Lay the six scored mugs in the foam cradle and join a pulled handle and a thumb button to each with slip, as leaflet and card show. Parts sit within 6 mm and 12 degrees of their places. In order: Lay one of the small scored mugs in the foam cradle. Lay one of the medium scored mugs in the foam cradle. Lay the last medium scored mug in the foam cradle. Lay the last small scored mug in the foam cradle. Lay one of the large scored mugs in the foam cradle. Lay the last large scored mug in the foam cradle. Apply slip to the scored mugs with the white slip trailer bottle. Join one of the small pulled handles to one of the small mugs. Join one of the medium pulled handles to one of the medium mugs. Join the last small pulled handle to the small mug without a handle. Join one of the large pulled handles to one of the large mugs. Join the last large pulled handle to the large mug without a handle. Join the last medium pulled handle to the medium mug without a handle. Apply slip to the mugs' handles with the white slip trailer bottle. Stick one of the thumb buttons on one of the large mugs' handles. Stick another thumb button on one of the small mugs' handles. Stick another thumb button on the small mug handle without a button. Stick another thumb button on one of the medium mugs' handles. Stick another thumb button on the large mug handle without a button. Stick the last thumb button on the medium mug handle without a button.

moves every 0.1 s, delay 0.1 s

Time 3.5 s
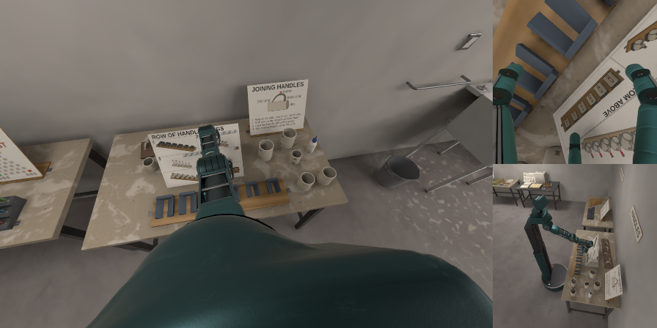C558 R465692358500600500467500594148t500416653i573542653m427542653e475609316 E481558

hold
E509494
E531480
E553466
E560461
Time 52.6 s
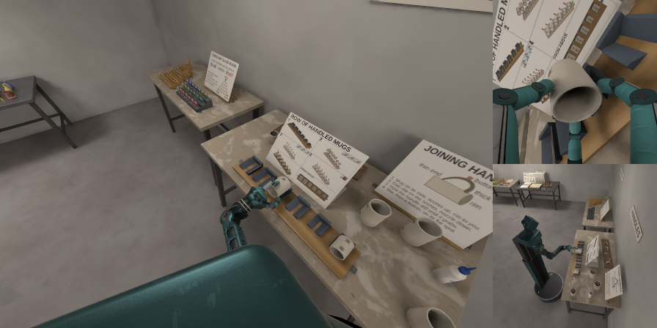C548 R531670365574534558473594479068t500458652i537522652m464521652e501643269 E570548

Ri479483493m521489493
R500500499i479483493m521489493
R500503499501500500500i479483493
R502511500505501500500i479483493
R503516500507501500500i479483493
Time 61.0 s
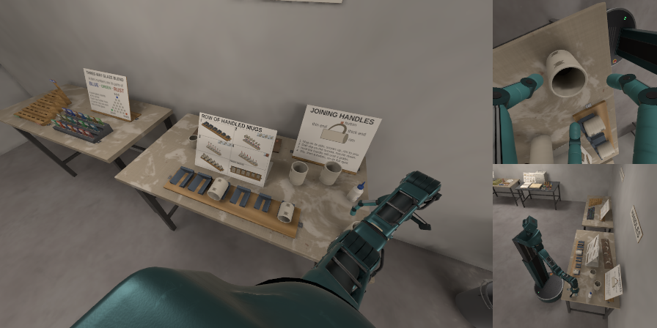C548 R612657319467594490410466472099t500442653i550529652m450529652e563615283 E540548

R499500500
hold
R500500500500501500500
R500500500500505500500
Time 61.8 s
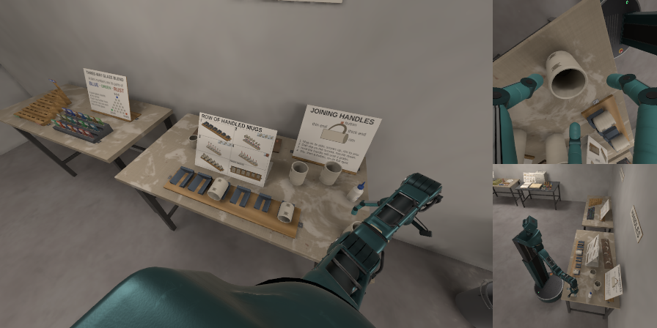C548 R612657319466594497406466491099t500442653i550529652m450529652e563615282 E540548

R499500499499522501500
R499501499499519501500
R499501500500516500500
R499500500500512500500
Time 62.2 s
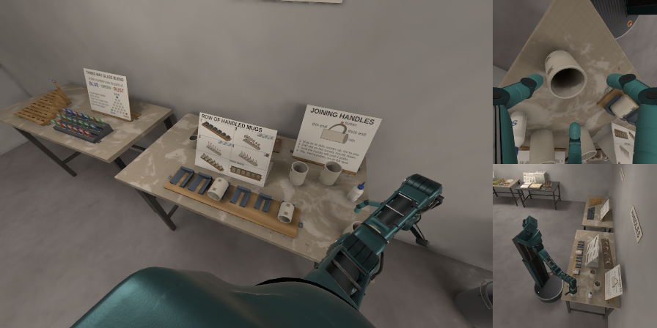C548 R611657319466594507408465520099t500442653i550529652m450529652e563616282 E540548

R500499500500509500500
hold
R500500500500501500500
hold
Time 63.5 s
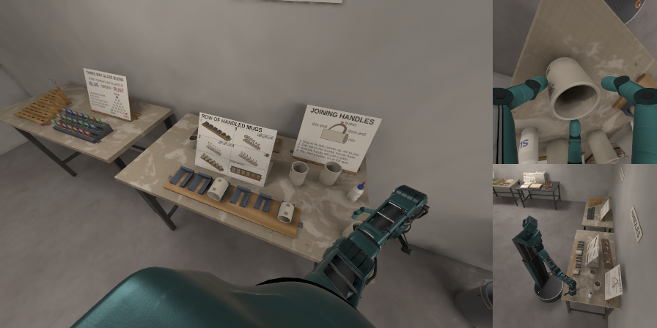C548 R611670319468594512412465534082t500450653i542524652m457525652e561619280 E540548

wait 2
R500500500
hold
Rt500503500i497499500m502499500
Rt500505500i496497500m504497500
Rt500505500
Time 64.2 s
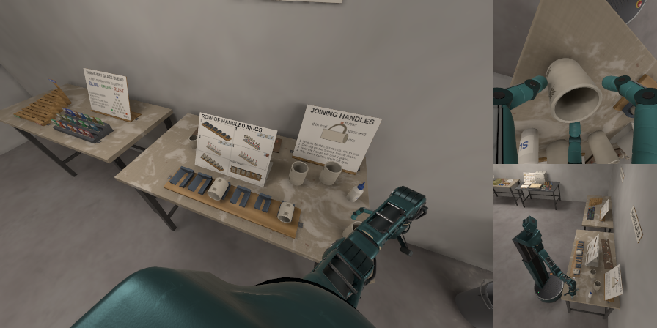C548 R611670319468594512412466534085t500449653i544525652m456525652e561619280 E540548

Rt500505500i496498500m504498500
Rt500505500i496498500m504497500
Rt500505500i496498500m504497500
Rt500500499i496498500m504497500
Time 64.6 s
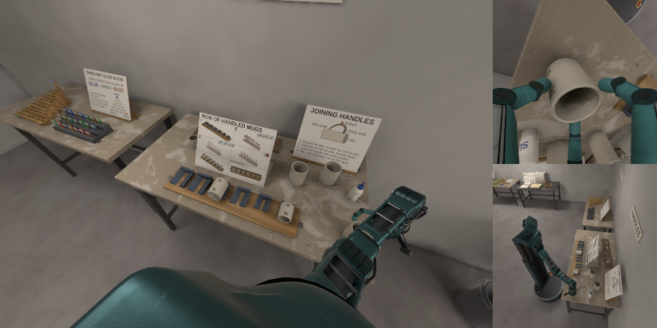C548 R611670319468594512412466534074t500455653i539523652m461523653e560619280 E540548

Rt500501500i499500500m501499500
Rt500508498i491495498m509495498
Rt500516497i482490495m517490495
Rt500520495i476486492m523487492
Ri477487493m522487493
hold
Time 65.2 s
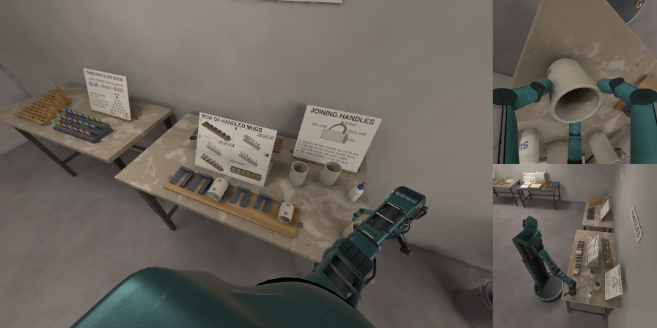C548 R611670319468594512412466534069t500457652i537521652m463521652e560619280 E540548

hold
R499489501
R497478503500499499500
R488474514500496494500
R475477525501494488500
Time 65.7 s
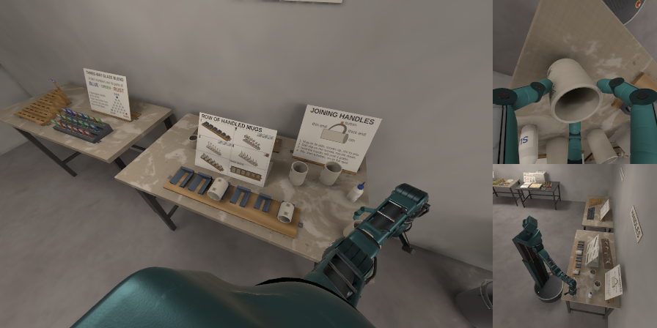C548 R610666319469594512412466533069t500457652i537521652m464521652e560619281 E540548

R461487534502491483500
R451497538504489481500
R446501535505488480500
R445499531506488479500
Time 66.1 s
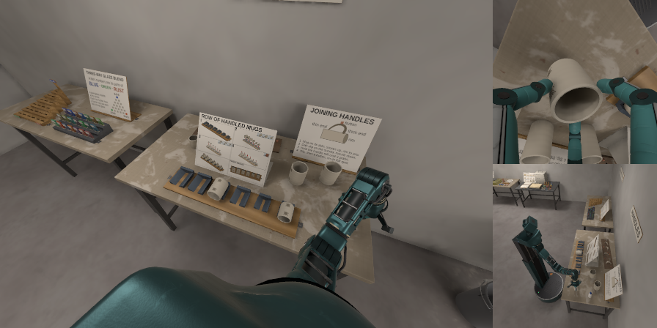C548 R596660333490599513403488520069t500457652i537521652m464521652e544629284 E540548

R444496528507487479500
R442494526507486478500
R442493526506485477500
R442492526506484477500
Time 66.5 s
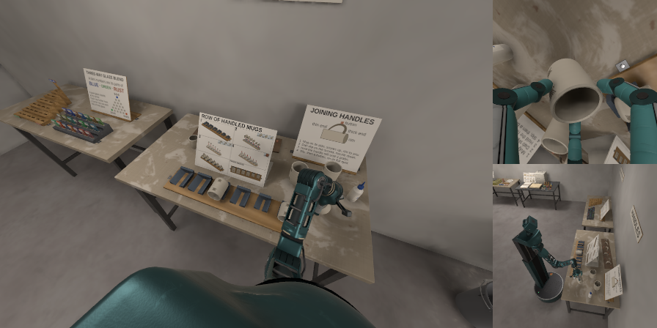C548 R572659346520595523402520501069t500457652i537521652m464521652e521640280 E540548

R442494524506483478500
R441497520506483478500
R440502513506482479500
R439506506507481481500
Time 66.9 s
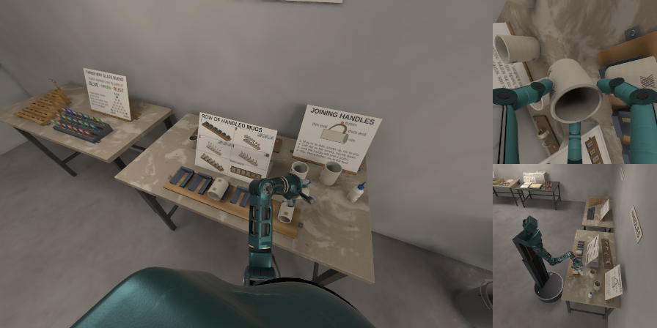C548 R547656357544581539418553481069t500457652i537521652m464521652e507645271 E540548

R439509499507481483500
R439511494508480483500
R441510491508480483500
R443510489508480483500
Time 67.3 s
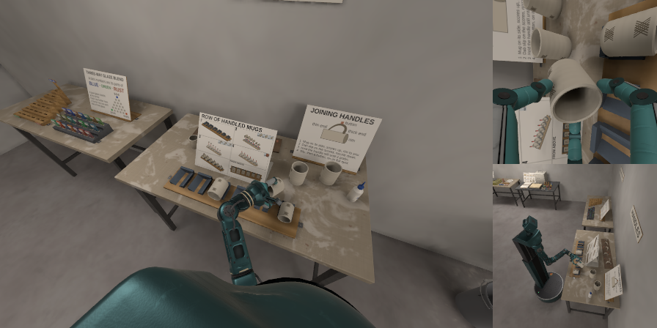C548 R520659358550562561444577468069t500457652i537521652m464521652e502648256 E540548

R448510489507481484500
R455511490507484486500
R464513493506487490500
R472515495505489492500
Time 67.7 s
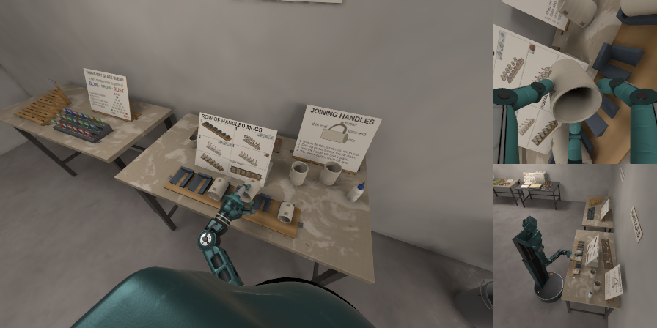C548 R496663354543542580475591466069t500457652i537521652m464521652e504649248 E540548

R483516497503492495500
R492516499502496498500
R497509500501498499500
R499502500
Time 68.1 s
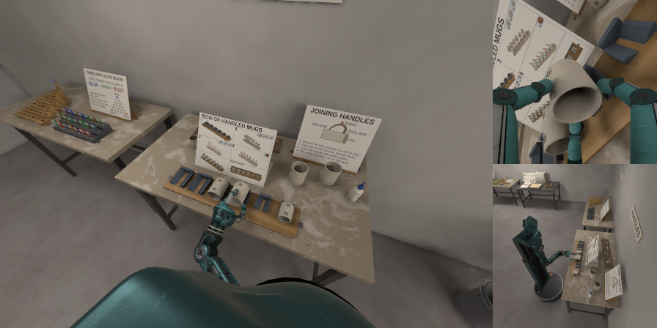C548 R487669353536534587487594468069t500457652i537521652m464521652e503649247 E540548

R501500500
hold
hold
Ri478486493
R501504500502501500500
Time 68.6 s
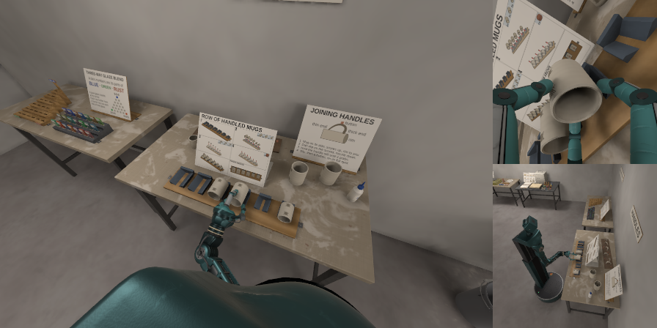C548 R486670353535534587487594468069t500457652i537521652m464521652e503649247 E540548

R502513502505501501500
R503517502505500502500
R502512502i478486493
R501507501i478486493
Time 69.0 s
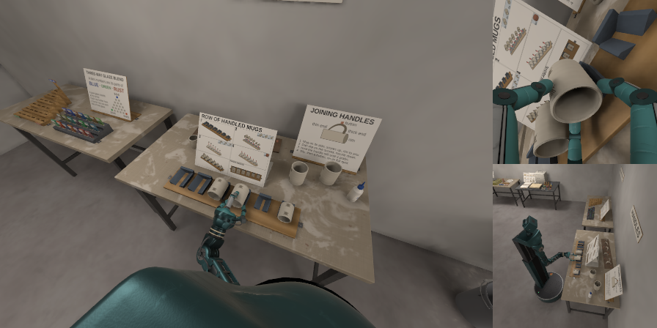C548 R487675354535530589486595473069t500457652i537521652m464521652e502649250 E540548

R500504500i478486493
R500502500i478486493
Ri478486493
R500500500i478486493
